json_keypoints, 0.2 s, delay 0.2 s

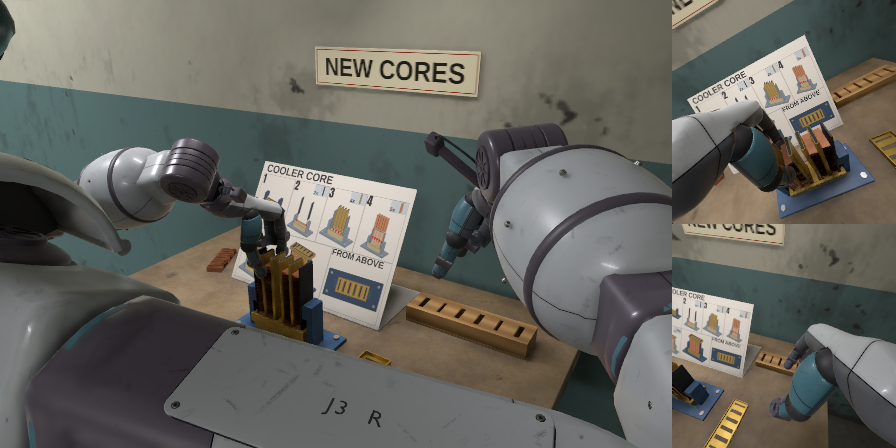R 657 -333 262, 0 43 -90, 100 0 0, 38, tips 21 18 153, 21 98 155, 9 54 92. L 640 32 159, 6 -12 -99, -100 -4 -6, 20, tips 21 -31 153, 22 -87 155, 8 -55 83. Base. Camera -35 -603 612, 76 53 -38, 57 -82 -1
{"right": {"points": [657.6, -384.5, 370.0, 628.5, -333.3, 261.5, 686.4, -333.3, 261.5], "thumb": [20.8, 17.9, 153.1], "index": [21.4, 98.1, 154.8], "middle": [8.6, 54.3, 92.5]}, "left": {"points": [632.8, 46.3, 277.4, 620.2, 30.9, 157.5, 659.8, 32.4, 159.7], "thumb": [21.0, -31.2, 153.1], "index": [22.2, -87.4, 155.0], "middle": [8.4, -55.2, 82.6]}, "base": [0.0, 0.0, 0.000]}

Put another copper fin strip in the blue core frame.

{"right": {"points": [657.7, -384.5, 369.8, 628.7, -333.3, 261.3, 686.4, -333.3, 261.3], "thumb": [20.9, 17.6, 153.2], "index": [21.4, 97.3, 154.0], "middle": [8.6, 54.3, 92.6]}, "left": {"points": [632.8, 46.2, 277.0, 619.3, 30.7, 156.9, 660.5, 32.3, 159.2], "thumb": [21.0, -30.2, 153.1], "index": [22.2, -88.5, 155.0], "middle": [8.4, -55.2, 82.7]}, "base": [0.1, 0.0, 0.000]}
